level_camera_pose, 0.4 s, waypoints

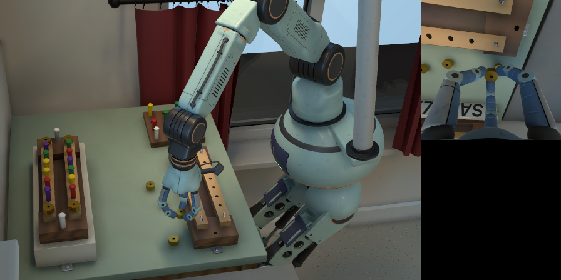R -14 1074 1174, -1 100 -1, -19 -1 -98, 20, tips 0 -17 146, 16 9 146, -16 9 146. Base. Camera 1155, 3 59 81, 100 -5 0
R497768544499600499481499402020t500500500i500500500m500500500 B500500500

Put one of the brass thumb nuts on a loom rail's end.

R508766545500600500501500400005t500508496i489494494m511493494
